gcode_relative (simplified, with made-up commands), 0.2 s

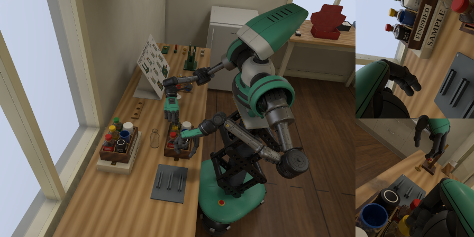R 432 93 143, -6 34 -94, 7 94 34, 0, tips 21 44 80, 17 49 125, 6 43 74, -10 40 66, -22 39 60. L 419 337 194, 23 41 -88, -87 50 0, 38, tips 15 -20 124, 23 -73 125, 6 -73 125, -10 -40 66, -22 -39 59. Base. Camera 577 1094 1061, -11 -75 -66, -99 11 5

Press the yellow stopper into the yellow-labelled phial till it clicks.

T1 G91 G1 X1.2 Y3.3 Z17.7
T2 G91 G1 X0.0 Y0.0 Z0.0 A0.0 B0.0 C0.0 S38.1
